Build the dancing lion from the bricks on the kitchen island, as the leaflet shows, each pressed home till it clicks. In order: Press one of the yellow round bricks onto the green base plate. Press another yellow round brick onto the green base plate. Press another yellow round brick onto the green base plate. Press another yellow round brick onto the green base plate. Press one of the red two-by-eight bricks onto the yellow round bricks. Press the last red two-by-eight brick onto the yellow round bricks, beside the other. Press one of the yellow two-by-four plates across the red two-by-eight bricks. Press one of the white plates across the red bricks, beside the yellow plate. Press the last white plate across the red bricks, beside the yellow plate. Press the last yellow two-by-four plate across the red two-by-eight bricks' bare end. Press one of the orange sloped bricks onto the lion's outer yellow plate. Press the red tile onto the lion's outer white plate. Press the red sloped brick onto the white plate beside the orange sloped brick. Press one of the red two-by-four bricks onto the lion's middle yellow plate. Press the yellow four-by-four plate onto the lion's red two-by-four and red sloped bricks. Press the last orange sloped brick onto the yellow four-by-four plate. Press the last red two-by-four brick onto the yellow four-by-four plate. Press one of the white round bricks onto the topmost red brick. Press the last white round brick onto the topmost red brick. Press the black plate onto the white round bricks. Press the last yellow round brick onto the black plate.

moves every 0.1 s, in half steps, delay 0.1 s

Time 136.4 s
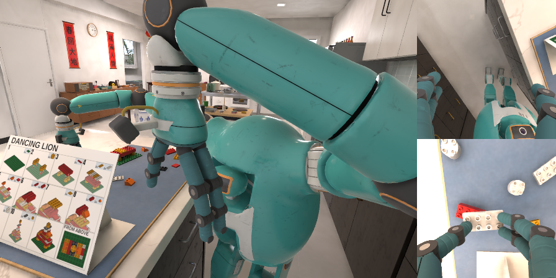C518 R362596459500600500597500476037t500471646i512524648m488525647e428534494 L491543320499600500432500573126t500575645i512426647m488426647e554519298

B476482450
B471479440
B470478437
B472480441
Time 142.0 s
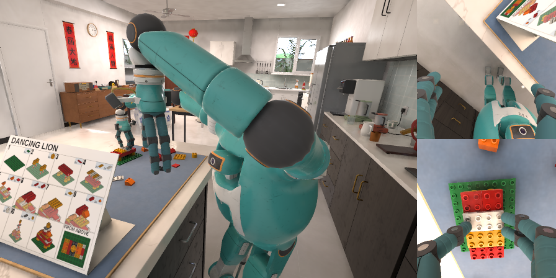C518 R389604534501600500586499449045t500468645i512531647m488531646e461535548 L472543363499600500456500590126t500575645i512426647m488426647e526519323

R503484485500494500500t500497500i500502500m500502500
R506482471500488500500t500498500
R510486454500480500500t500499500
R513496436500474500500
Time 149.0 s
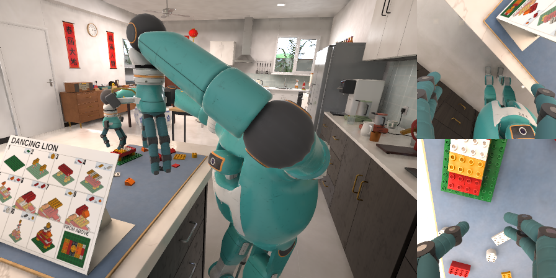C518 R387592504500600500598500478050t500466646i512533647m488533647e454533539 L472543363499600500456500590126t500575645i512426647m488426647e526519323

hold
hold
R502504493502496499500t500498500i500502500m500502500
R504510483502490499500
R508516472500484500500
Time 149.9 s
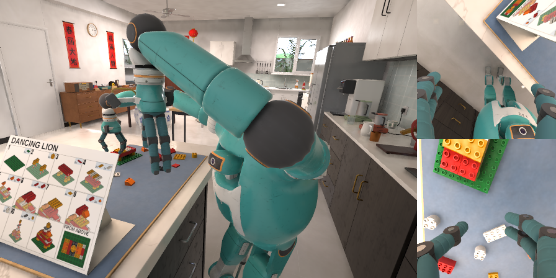C518 R389597495500600500600500496053t500464646i512534647m488535647e451534536 L472543363499600500456500590126t500575645i512426647m488426647e526519323

R516532442499464498500
R515530447499468498500
R510526457500474500500
R508518469500480500500
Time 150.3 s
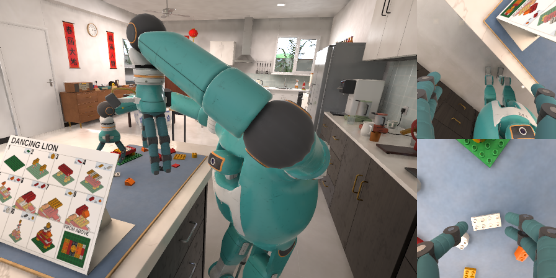C518 R393603483500600500598500522053t500464646i512534647m488535647e448537532 L472543363499600500456500590126t500575645i512426647m488426647e526519323

R507510481498488501500
R502504490498494501500
R500502497
hold
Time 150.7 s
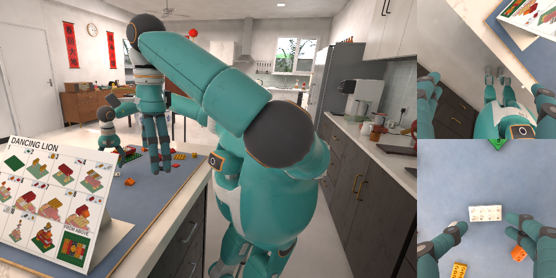C518 R394606478500600500595500532053t500464646i512534647m488535647e446538530 L472543363499600500456500590126t500575645i512426647m488426647e526519323

hold
R498506501
R497514503500502500500
R497522503e496502495
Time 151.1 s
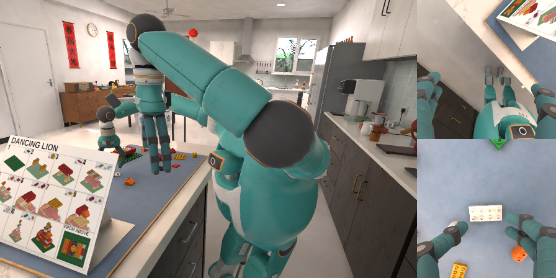C518 R394607478500600500595500532053t500464646i512534647m488535647e446538530 L472543363499600500456500590126t500575645i512426647m488426647e526519323

R498528501500504500500e496502495
R498528501
R498526501t500504500i500496500m500495500
R500518500t500505500i500495500
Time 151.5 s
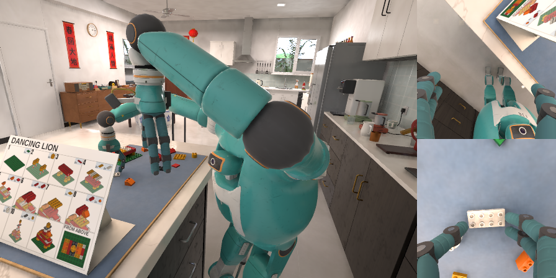C518 R393612478500600500595500530053t500464646i512534647m488535647e446539529 L472543363499600500456500590126t500575645i512426647m488426647e525519323

R500510500t500505500i500495500m500495500
Rt500505500i500495500m500494500
Rt500505500i500495500m500494500
Rt500505500i500495500m500494500
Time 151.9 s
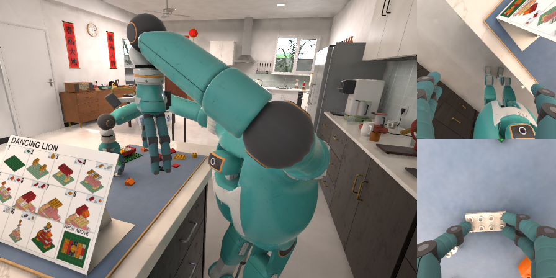C518 R393615478500600500595500530043t500470646i512530647m488530647e445540529 L472543363499600500456500590126t500575645i512426647m488426647e526519323

Rt500505500i500495500m500494500
Rt500501500i500495500m500494500
R500502500i500495500m500493500
Ri500499499m500493499
Rm500492499
Ri500501500m500492499
Rt500505498i500497499m500495498
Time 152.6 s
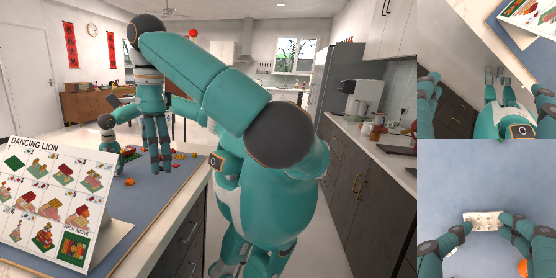C518 R393615478500600500595500530037t500471646i512525646m488525647e445540529 L472543363499600500456500590126t500575645i512426647m488426647e525519323

Rt500512497i500492499m500490497
Rt500518494i500487497m500485495
R498500501t500520494i500486496m500483495
R498496501
R498490501
R498482501500502500500t500517495i500488497m500485496
R498476507500504500500t500515496i500490497m500487496
R494472518500510500500
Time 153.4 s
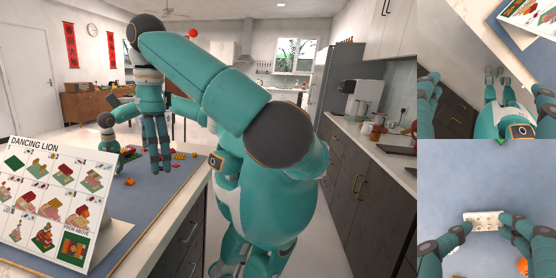C518 R393613479500600500596500529037t500471646i512525647m488525647e446539530 L472543363499600500456500590126t500575645i512426647m488426647e525519323

R491470529500516500500
R489474542500524500500
R486478551500530500500
R484480558500534500500
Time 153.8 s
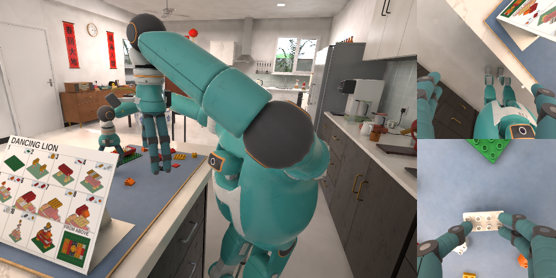C518 R391607485500600500598500518037t500471646i512525647m488525647e448537532 L472543363499600500456500590126t500575645i512426647m488426647e526519323

R483482560500534500500
R483484560500534500500
R483482560502536499500
R483482560503536500500
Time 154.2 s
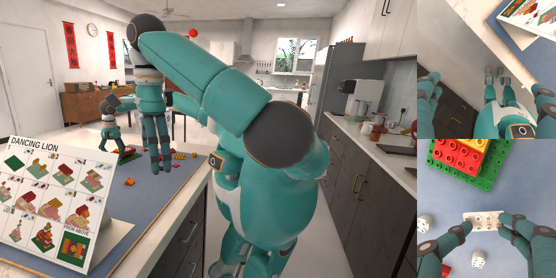C518 R388602498500600500600500492037t500471646i512525647m488525647e451536537 L472543363499600500456500590126t500575645i512426647m488426647e526519323

R483482560501534502500
R484484558500534500500
R485488556500532500500
R487492546501526502500
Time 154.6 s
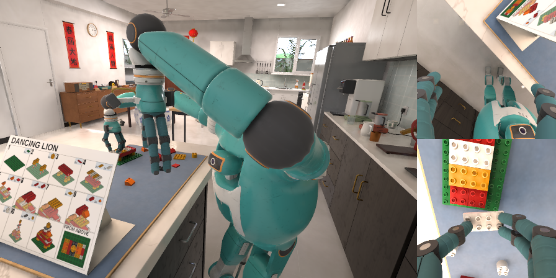C518 R384599511500600500594500466037t500471646i512525647m488525647e453536539 L472543363499600500456500590126t500575645i512426647m488426647e526519323

R490496535501520502500
R493500522500512500500
R496504511500506500500
R498504504
